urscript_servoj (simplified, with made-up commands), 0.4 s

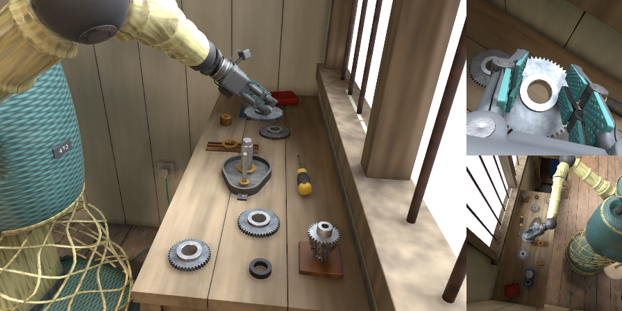R joints 122 3 74 112 58 60 97, 639 322 156, 68 39 -62, 50 -87 0, 49. Torso joints 462. Camera 856 -630 521, -27 83 -49, 95 31 0
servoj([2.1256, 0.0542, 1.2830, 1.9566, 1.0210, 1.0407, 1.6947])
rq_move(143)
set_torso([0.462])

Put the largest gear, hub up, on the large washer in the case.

servoj([2.1809, 0.1756, 1.2596, 2.1024, 1.0470, 1.1731, 1.8221])
rq_move(167)
